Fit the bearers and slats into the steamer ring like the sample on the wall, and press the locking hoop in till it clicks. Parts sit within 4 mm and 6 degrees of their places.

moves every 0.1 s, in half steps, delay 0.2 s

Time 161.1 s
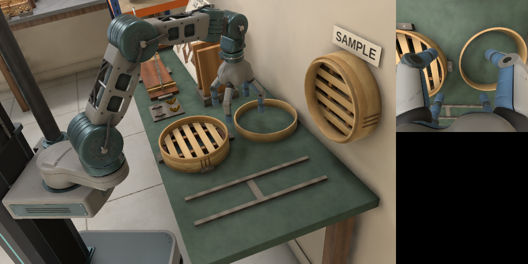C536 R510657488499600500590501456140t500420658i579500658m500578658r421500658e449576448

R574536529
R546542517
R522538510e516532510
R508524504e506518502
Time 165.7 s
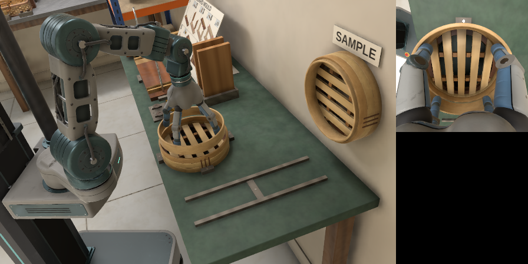C536 R469661472500600500590500456161t500410659i590500659m500590659r410500658e421565427

R500506500i522500488m500523488r478500489
R502514500t500479489
R502518500i523500488m500524487r477500488
R500520498t500478489m500525487
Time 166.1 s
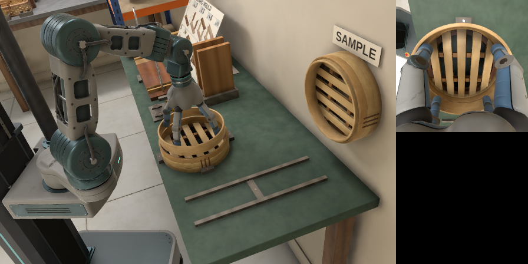C536 R469663472500600500590500456161t500410659i590500659m500590659r410500659e422565427

R498522498t500478488i524500487m500526486r476500487
R498524500t500477488i525500487r475500487
R500522500t500476487i525500486m500527485
R500518500t500476487i526500486m500528485r474500486
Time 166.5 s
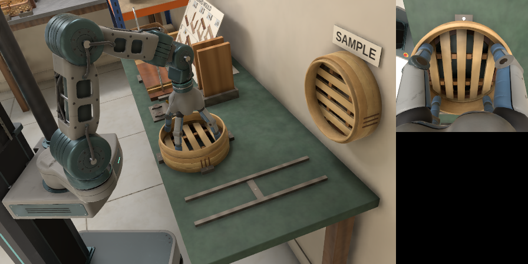C536 R469667472500600500590500456161t500410659i590500659m500590659r410500659e423565429

R500514500t500475486i527500485m500528484r473500485
R500512500i527500485m500529484
R500518500t500474485i528500484m500530482r472500484
R500520500m500531481r471500483
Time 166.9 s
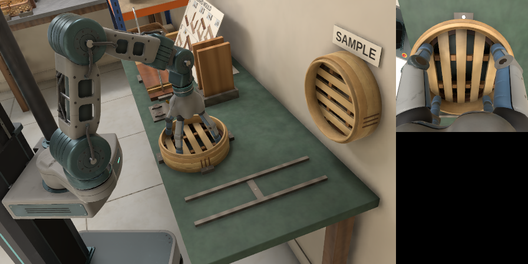C536 R469670472500600500590500456161t500410659i590500659m500589660r410500659e424566430

R500522500t500473485i529500483m500531481
Rt500473485i530500483m500532480r470500483
R500514500t500472485i530500482m500533479r470500482
R500506500t500472484i531500481m500533479r469500481
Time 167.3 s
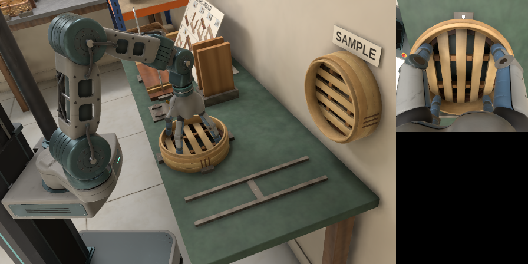C536 R469670472501600500590499456161t500409658i590500659m500589660r410500659e425566430

R498504500t500471483m500534478r468500480
Ri532500480
R498502500t500470482i533500480m500535478r467500479
Ri533500480r467500478
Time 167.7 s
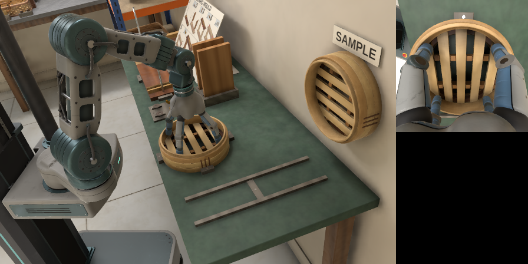C536 R469670472500600500590500456161t500410659i590500658m500590658r410500660e425566430

Rt500487492i514500492m500513492r485500489
Rt500499497i502500497m500500498r497500496
Rt500503499i497500499m500496500r503500499
Rt500503501i498500501m500495502r504500501
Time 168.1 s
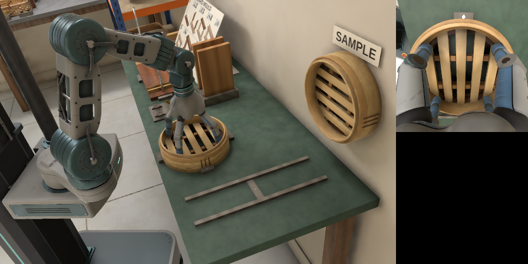C536 R469670472500600500590500456161t500409657i590500657m500590656r410500657e425566430

Rt500510503i487500504m500485504r515500504
Rt500516504i477500505m500476504r524500505
Rt500518503i472500504m500472503r529500504
Rt500496498i505500497m500508498r493500498
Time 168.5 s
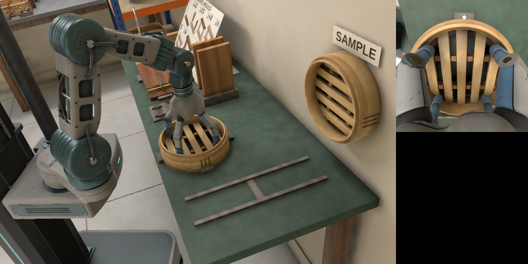C536 R469670472500600500590500456146t500416658i584500659m500581659r418500658e424566430

Rt500490497i514500496
hold
Ri508500498
hold
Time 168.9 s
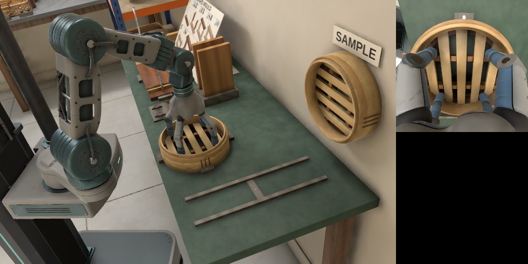C536 R469670472500600500590500456143t500418658i579500659m500579659r420500659e425566430

hold
R500480500
R500458500
R500434500
R498418498
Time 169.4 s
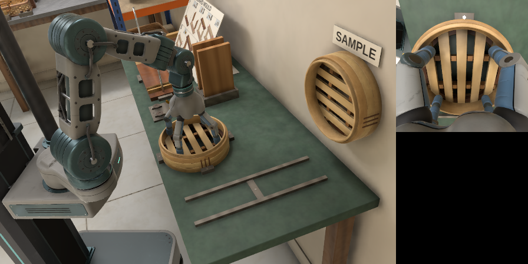C536 R469669472500600500590500456150t500416657i584500657m500584657r416500658e424566430

R490408496
R482404494
R478410494
R476422492
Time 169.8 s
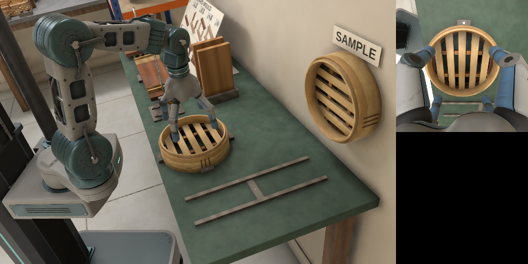C536 R468652471500600501590500456150t500416657i584500657m500584657r416500658e418563424

R478442492
R482458494
R488478498
hold
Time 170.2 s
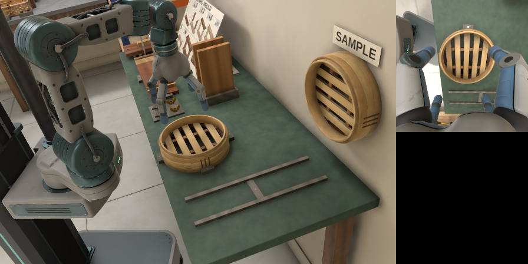C536 R464636470501600501590500456150t500416657i584500657m500584657r416500657e412562419

R500500500
hold
hold
hold
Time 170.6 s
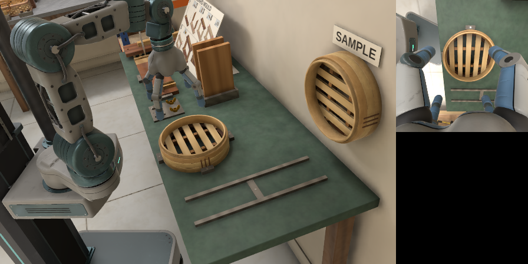C536 R462633469500600500590500456150t500416657i584500657m500584657r416500657e411562418

hold
hold
hold
hold
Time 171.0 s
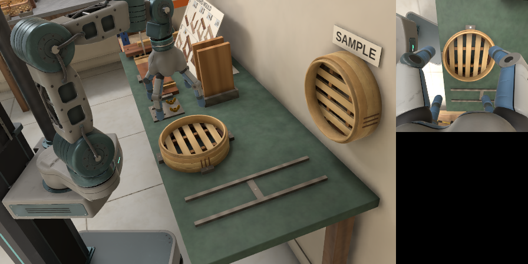C536 R462633469500600500590500456150t500416657i584500657m500584657r416500657e411562418

hold
hold
hold
hold
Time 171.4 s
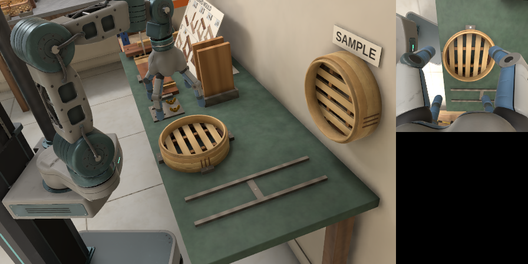C536 R462633469500600500590500456150t500416657i584500657m500584657r416500657e411562418

done
